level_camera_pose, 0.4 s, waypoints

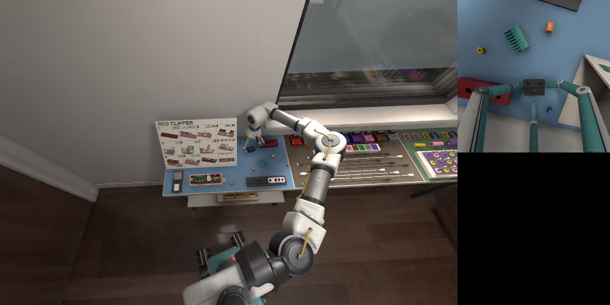R 131 981 594, 0 100 0, -98 0 22, 51, tips 0 -32 200, 30 17 200, -25 14 199. Base. Head -22 60. Camera 1011, 0 87 49, 100 0 0
R533745398500600500402500522051t500500500i500500500m500500500 B500500500 E500500

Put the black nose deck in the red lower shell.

R533738398500600500400500494035t500504499i495494498m503499499
